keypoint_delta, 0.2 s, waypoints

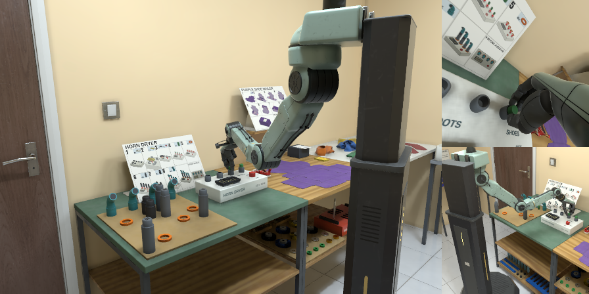R 44 469 1710, 20 97 11, -35 -3 94, 16, tips 19 37 148, 31 74 150, 8 72 150, -14 52 68. Base. Camera 584, 0 21 98, 100 2 0

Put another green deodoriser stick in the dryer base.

R500500500502499494498499507t500495500i500505500m500506500r500499501 B500500500
